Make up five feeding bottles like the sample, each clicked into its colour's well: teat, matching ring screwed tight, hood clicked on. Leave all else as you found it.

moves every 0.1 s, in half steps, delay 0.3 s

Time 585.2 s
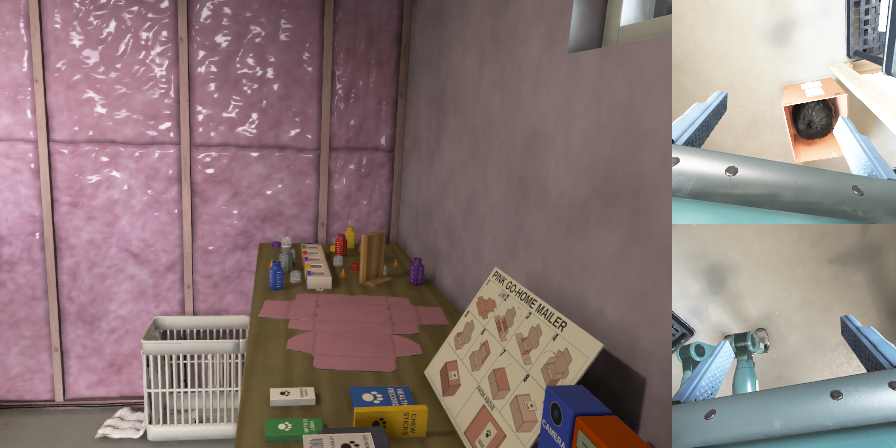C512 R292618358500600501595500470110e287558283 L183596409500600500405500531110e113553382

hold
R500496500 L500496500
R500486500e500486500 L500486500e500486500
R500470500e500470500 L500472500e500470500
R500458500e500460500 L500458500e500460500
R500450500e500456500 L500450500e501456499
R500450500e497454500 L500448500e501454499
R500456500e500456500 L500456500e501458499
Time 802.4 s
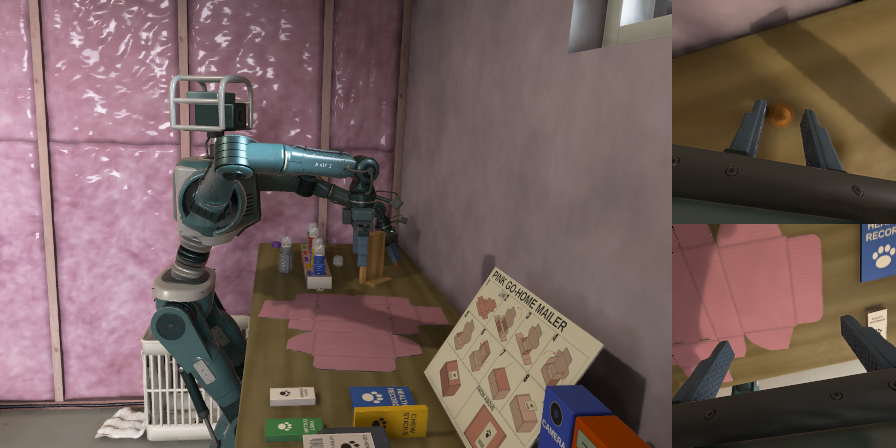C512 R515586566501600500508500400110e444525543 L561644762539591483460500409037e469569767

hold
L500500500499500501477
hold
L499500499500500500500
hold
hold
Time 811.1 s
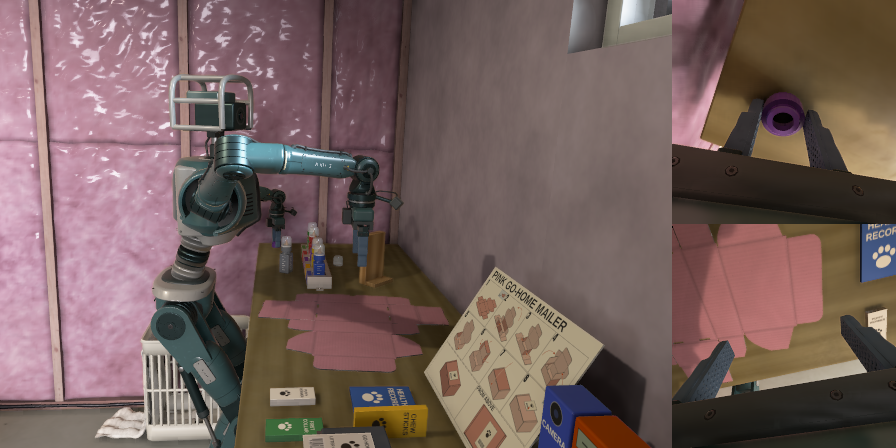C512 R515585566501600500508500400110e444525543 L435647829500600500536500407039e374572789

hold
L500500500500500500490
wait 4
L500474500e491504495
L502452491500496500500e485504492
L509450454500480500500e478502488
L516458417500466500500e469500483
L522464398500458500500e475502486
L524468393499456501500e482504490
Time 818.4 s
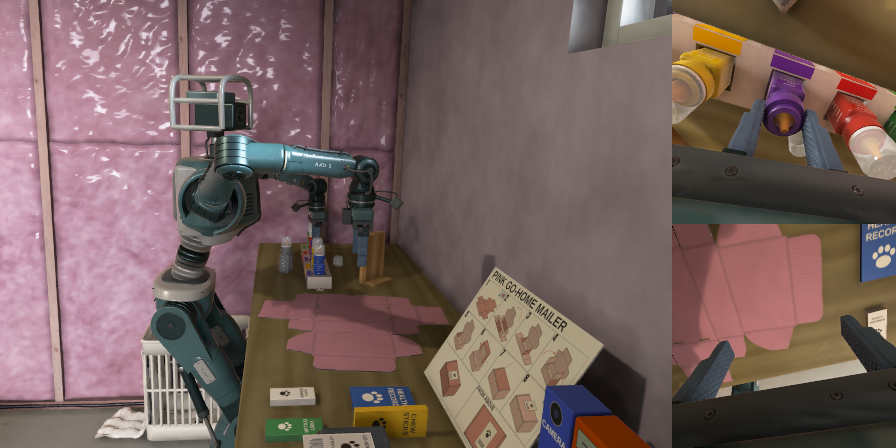C512 R515585566501600500508500400110e444525543 L481624747500600500490500599038e424558795

hold
L500504500500504500500
hold
L500504500500500500512
L500502500
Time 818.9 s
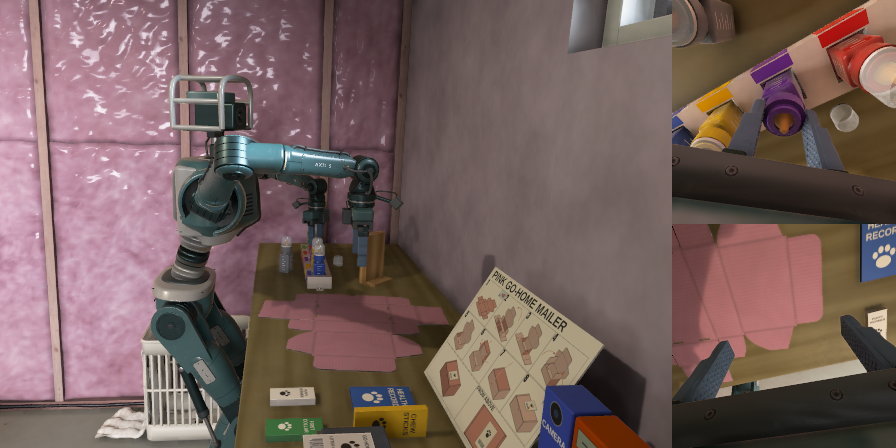C512 R515585566501600500507500400110e444525543 L481624747500600500557500582038e424558795

L500500500500494500500
L500498500500454500500
L500498500500410500500
L500498500500392500500e501494499
L500500500500390500500
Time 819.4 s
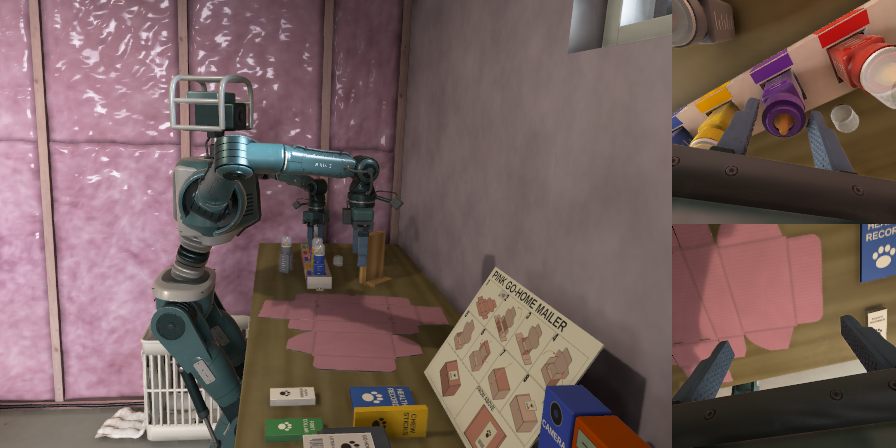C512 R515585566501600500508500400110e444525543 L481624747500600500556500583050e424558795

L500500500500390500500
L499500501500388500500
L500500500500388500500
L500500500499388499500e499498499
L500500500499388499500
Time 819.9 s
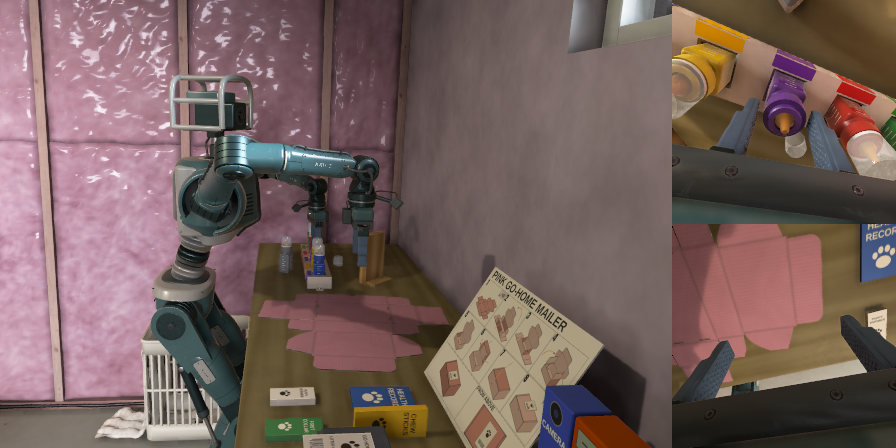C512 R515585566501600500508500400110e444525543 L481624747500600500464500593050e424557795

L500500500500390500500
L499502499500390500500
L500500500500388500500
L500500500500388500500e500496500
L500500500500390500500
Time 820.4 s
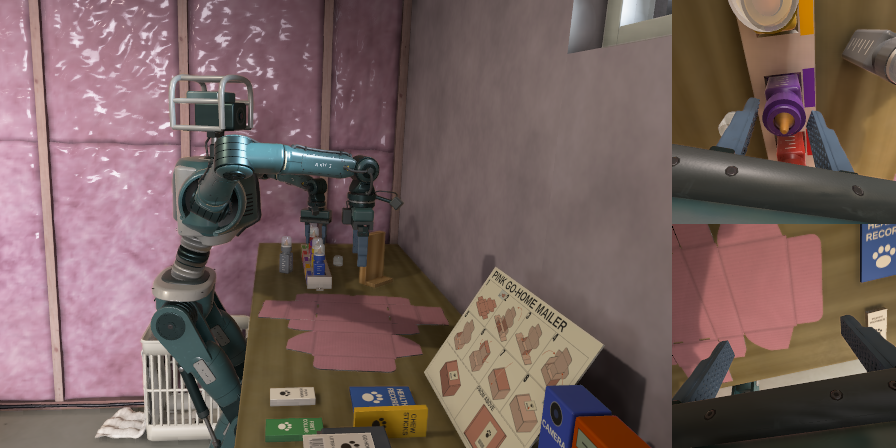C512 R515585566501600500508500400110e444525543 L480624747500600500401500513050e423558795

L500500500500390500500
L500500500500388500500
L500500500500388500500e501494499
L500500500500388500500
L500500500499388499500
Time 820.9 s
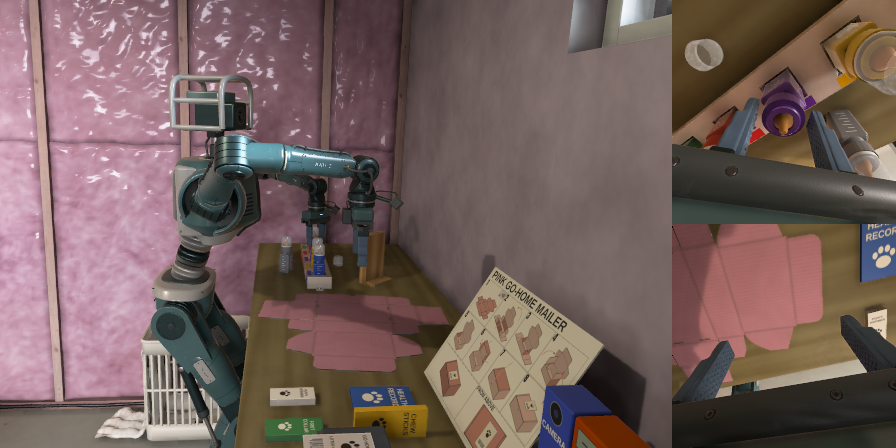C512 R515585566501600500508500400110e444525543 L480624747500600500441500420050e424558795

L500500500500390500500
L500500500500390500500
L500500500500388500500
L500500500500388500500e500498500
L500500500500390500500
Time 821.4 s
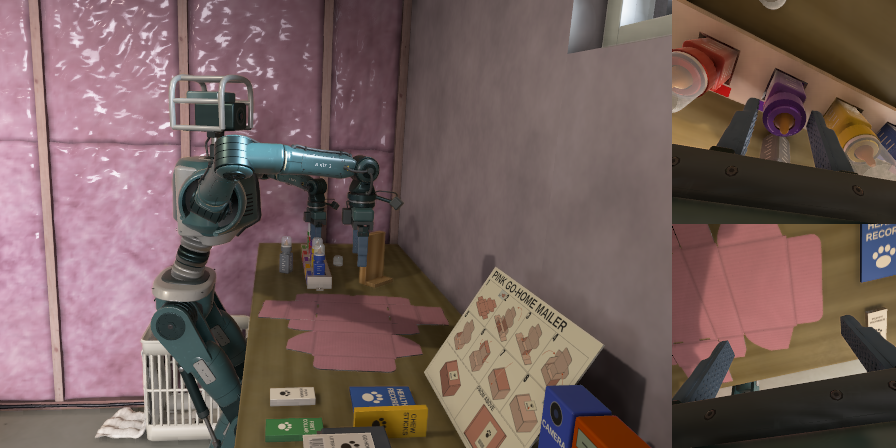C512 R515585566501600500508500400110e444525543 L480624747500600500542500409050e423558795

L500500500500390500500
L500500500500388500500e501494499
L500500500500388500500
L500500500500396500460
L500500500500436500460
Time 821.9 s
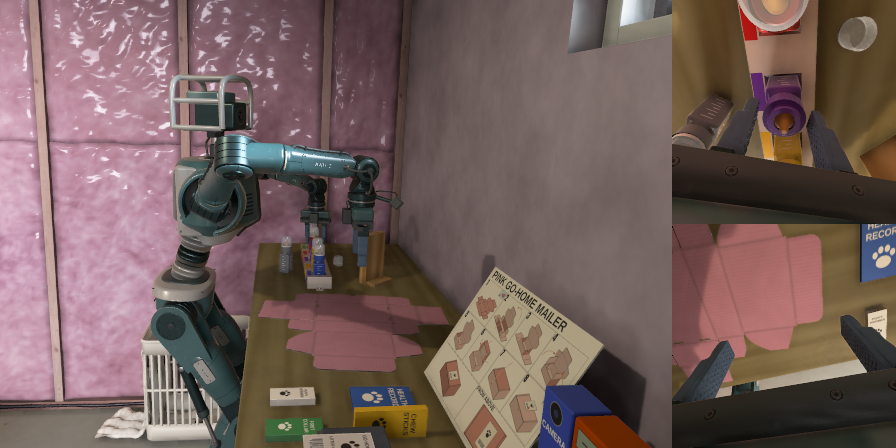C512 R515585566501600500508500400110e444525543 L480624747500600500600500493050e423558795

L500500500500478500460
L500500500500498500490
L500500500500500500490
L500500500500500500490
hold
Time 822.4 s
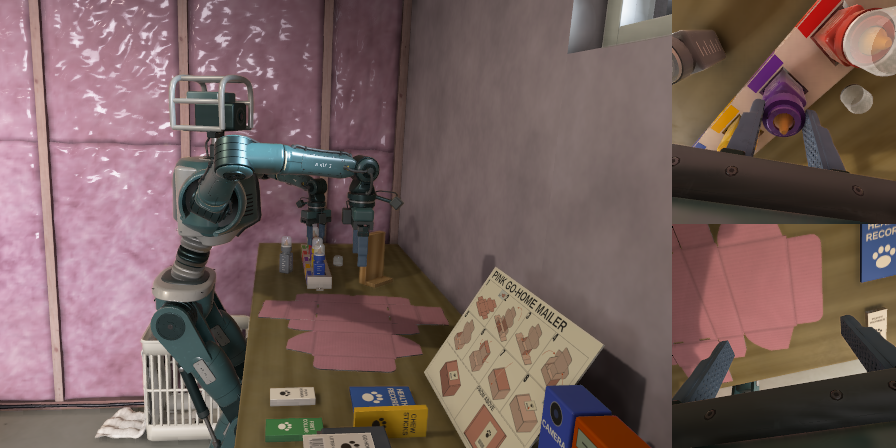C512 R515585566501600500508500400110e444525543 L480624747500600500580500560039e424558795

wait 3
L500500500500548500500
L500500500500596500500
L500500500500610500500
L500500500500610500500e501498499
L500500500500612500500
L500500500500612500500
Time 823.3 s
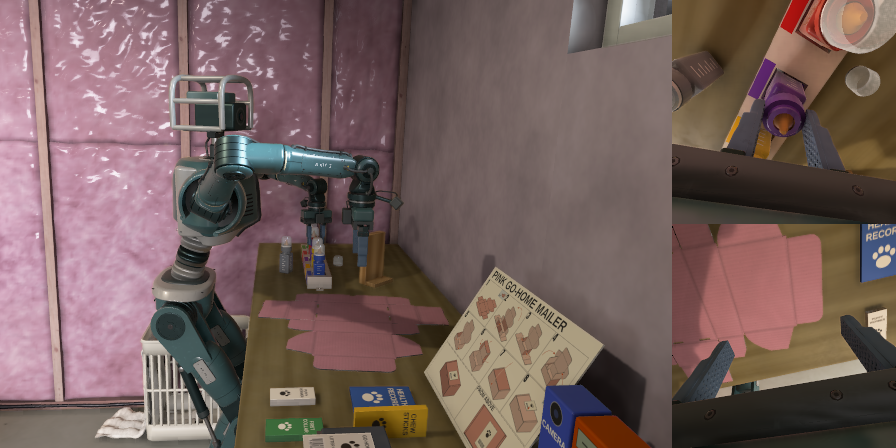C512 R515585566501600500508500400110e444525543 L480624747500600500596500528039e424558795

L500500500500610500500
L500500500500610500500e501496499
L500500500500612500500
L500500500500612500500
L500500500500612500500
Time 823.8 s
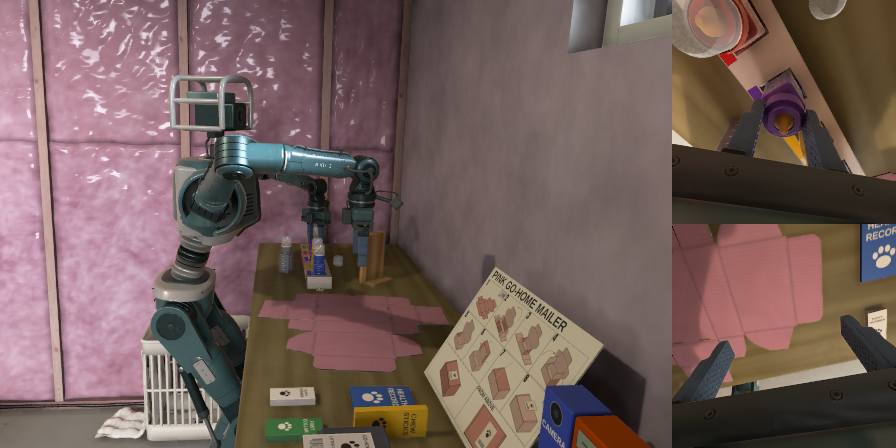C512 R515585566501600500508500400110e444525543 L481624747500600500571500430039e423558795

L500500500500612500500e501496499
L500500500500612500500
L500500500500612500500
L500500500500610500500
L500500500501610499500
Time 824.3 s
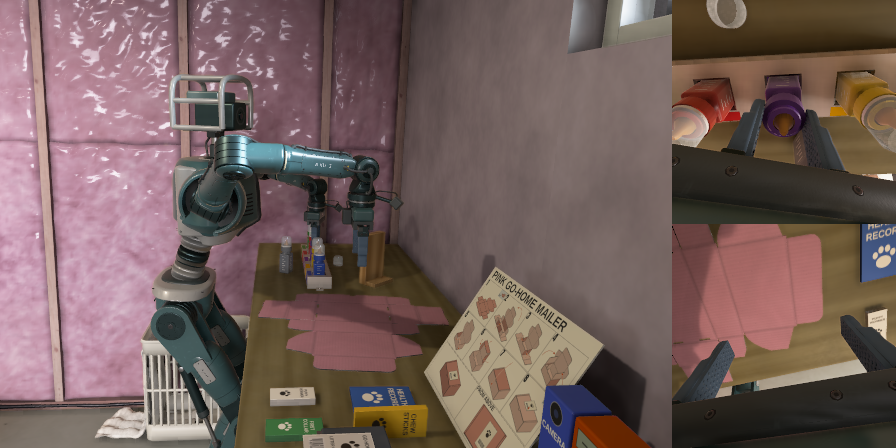C512 R515586566501600500508500400110e444525543 L481624747500600499473500404039e424558795

L500500500501612499500e501496499
L500500500500612500500
L500500500501612499500
L500500500501612499500
L500500500500612500500e501498499
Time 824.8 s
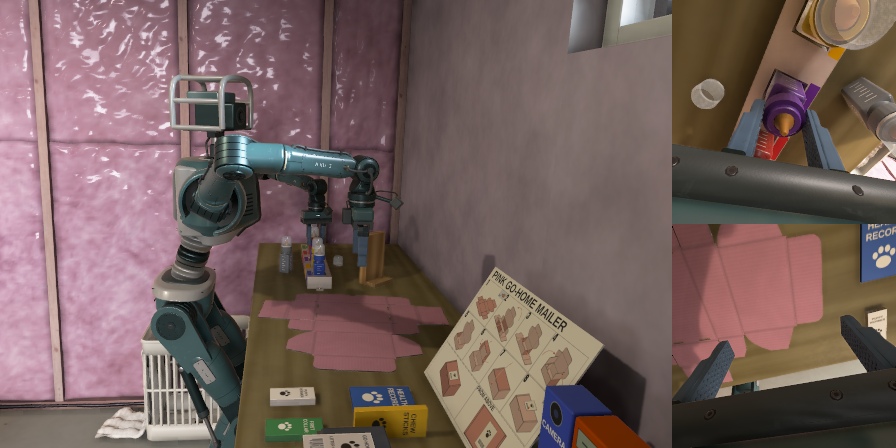C512 R515585566501600500508500400110e444525543 L480624747500600500403500477039e424558795

L500500500500612500500
L500500500501610499500
L500500500499610499500
L500500500500612500500e501498499
L500500500501612499500
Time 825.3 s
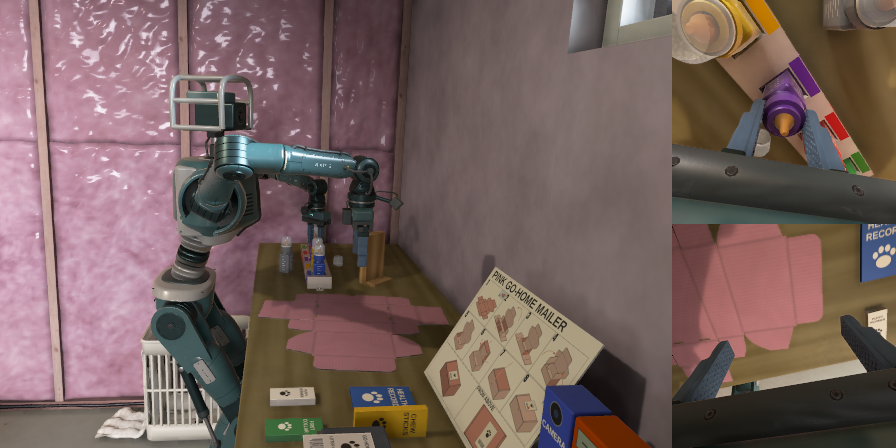C512 R515586566501600500507500400110e444525543 L480624747500600500434500575039e424558795

L500500500499612499500
L500500500500604500500e501496499
L500500500500564500500
hold
hold
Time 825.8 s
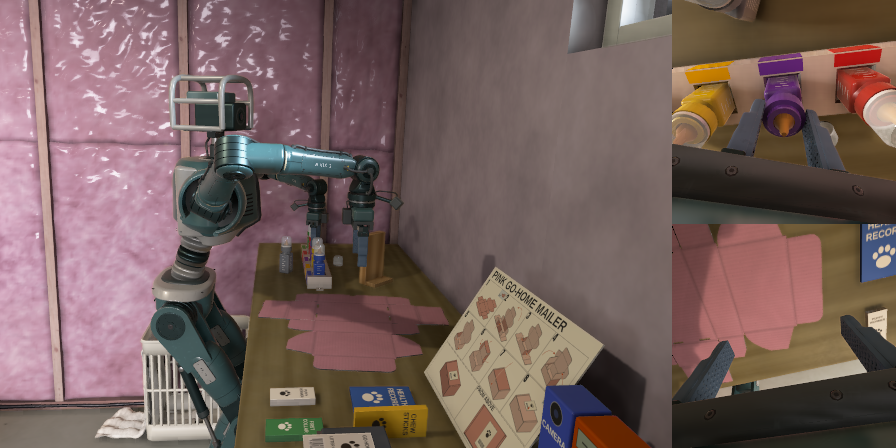C512 R515586566501600500508500400110e444525543 L480625747500600500533500594039e424558795

L500500500500500500500
L500500500500500500511
hold
hold
hold
